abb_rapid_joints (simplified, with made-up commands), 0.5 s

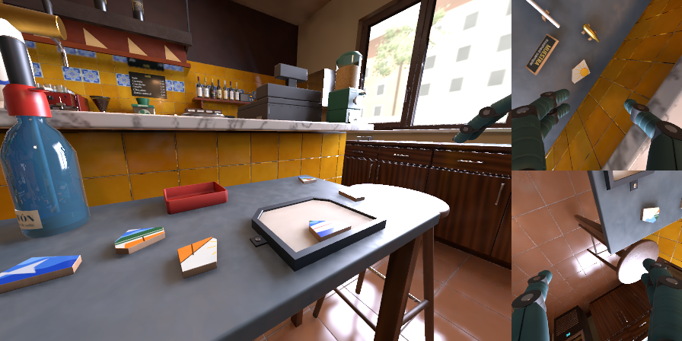R joints 32 91 10 131 77 -94 36, 441 -383 159, 41 -15 -90, 90 24 37, 126, tips 0 -75 146, 12 74 147, -12 74 147. L joints 89 134 -76 102 -87 68 60, 347 688 205, 21 38 -90, 38 82 43, 79, tips 0 49 146, 12 -47 147, -12 -47 147. Torso joints 405. Base. Camera 192 2 186, 98 2 -21, 2 -100 0
T_ROB_R: MoveAbsJ [31.9,91.2,10.1,131.2,76.5,-93.6,35.8], v10, fine, tool0;
T_ROB_R: g_MoveTo 126.1;
T_ROB_R: Set_thumb [0.0,-74.9,145.6];
T_ROB_R: Set_index [11.5,73.6,146.7];
T_ROB_R: Set_middle [-11.5,73.7,146.7];
T_ROB_L: MoveAbsJ [89.4,133.7,-76.1,101.5,-87.0,67.9,60.3], v10, fine, tool0;
T_ROB_L: g_MoveTo 79.0;
T_ROB_L: Set_thumb [0.0,49.2,145.9];
T_ROB_L: Set_index [11.5,-46.7,146.7];
T_ROB_L: Set_middle [-11.5,-46.9,146.9];
Set_torso [404.8];
Set_base [0.0,0.0,0.0];

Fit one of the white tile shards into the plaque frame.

T_ROB_R: MoveAbsJ [32.1,91.3,10.0,131.2,76.5,-93.6,35.8], v10, fine, tool0;
T_ROB_R: Set_middle [-11.5,73.6,146.8];
T_ROB_L: MoveAbsJ [86.2,122.5,-91.8,88.9,-79.0,55.5,70.5], v300, fine, tool0;
T_ROB_L: g_MoveTo 79.2;
T_ROB_L: Set_thumb [0.0,48.9,145.9];
T_ROB_L: Set_index [11.5,-47.1,146.7];
T_ROB_L: Set_middle [-11.5,-47.3,146.9];
Set_base [-0.1,0.0,0.0];
